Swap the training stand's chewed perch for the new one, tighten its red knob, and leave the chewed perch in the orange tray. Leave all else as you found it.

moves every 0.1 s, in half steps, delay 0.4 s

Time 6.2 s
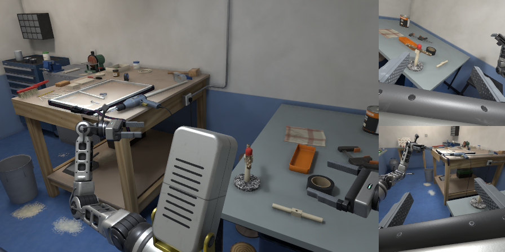C525 R583612401431507572569476568110e610673332 L452617493599507507508490401110e399674450

hold
R500498500 L500498500
R500490500e500490500 L500490500e500490500
R500478500e500478500 L500478500e500478500
R500468500e500468500 L500468500e500468500
R500460500e502460501 L500460500e500460500
R500450500e502452504 L500450500e499452502
R500454500e500456503 L500454500e499454502
R500460500e500460500 L500460500e500460500
R500462500e500462500 L500462500e500462500
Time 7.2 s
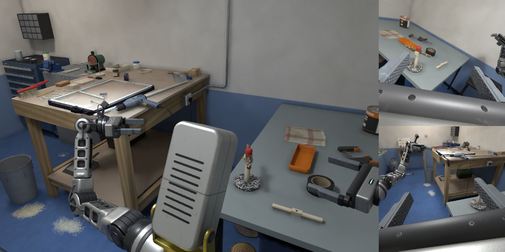C525 R583606401431507572569476568110e610666332 L452612493599507507508490401110e399667450

R500462500e500464500 L500464500e500464500
R500464500e500464500 L500464500e500464500
R500464500e498464499 L500464500e500464500
R500462500e498460499 L500460500e500460500
R500458500e500458500 L500458500e500458500
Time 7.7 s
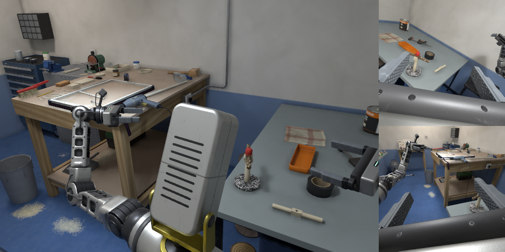C525 R583595401431507572569476568110e611657332 L452601493599507507508490401110e398658450

R500460500e500460500 L500460500e500460500
R500458500e500460500 L500460500e500460500
R500458500e500458500 L500458500e500458500
R500458500e500458500 L500456500e500458500
R500462500e500462500 L500462500e500462500
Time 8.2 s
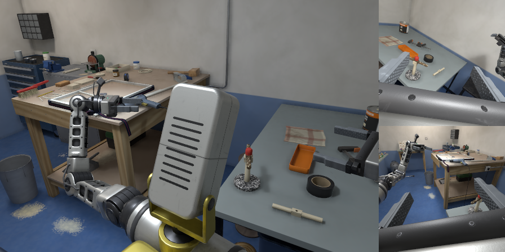C525 R583585401431507572569476568110e611646332 L452590493599507507508490401110e398647450

R500462500e500462500 L500464500e500464500
R500462500e500462500 L500464500e500462500
R500460500e500460500 L500460500e500460500
R500462500e498462499 L500462500e500462500
R500460500e500460500 L500460500e500460500
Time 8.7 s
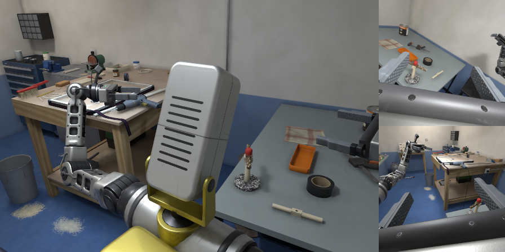C525 R583573401431507572569476568110e611633332 L452579493599507507508490401110e398634450

R500462500e500460500 L500460500e500460500
R500468500e498466496 L500466500e501466498
R500478500e498476493 L500478500e501478498
R500490500 L500490500
L500498500
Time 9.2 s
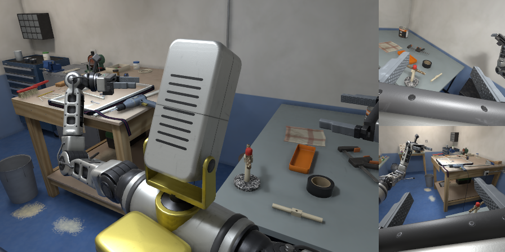C525 R583563401431507572569476568110e611625332 L452569493599507507508490401110e398626450

hold
hold
hold
R500498500 B501500502
B502500508
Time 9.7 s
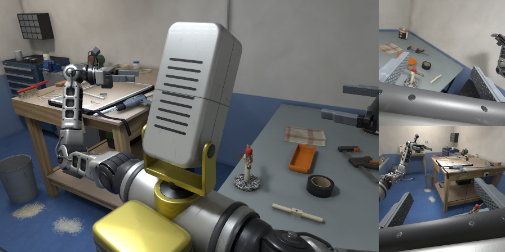C525 R583558401431507572569476568110e610619331 L452564493599507507508490401110e399621450

B504500515
B506500522
B508500529
L499500502 B509500536
R499500502 B511501542
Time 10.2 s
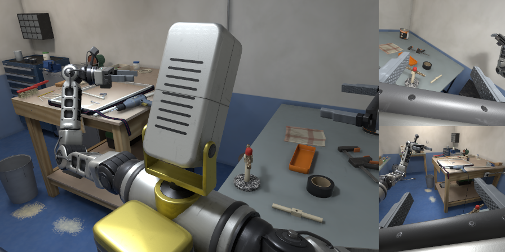C525 R582558404429507571567476570110e611619335 L449564493599507510510490401110e397621449

L498500499 B513501548
B515501554
B516501559
B517501564
L497500500 B518501569
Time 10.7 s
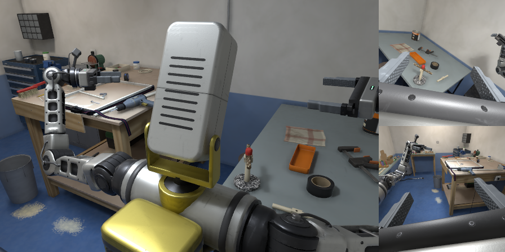C525 R578558421420507560557476579110e616619357 L433564491597507524524490404110e388621440

R499500502 B520501573
B521501576
B521501579
B521502582
R498498499 B522502583
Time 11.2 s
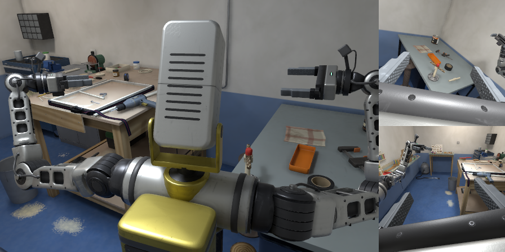C525 R564558449408507539536476590110e617619397 L407564481588507547547490412110e376621421

B523502584
L500500500 B523502585
B523502585
B523502584
B522501583
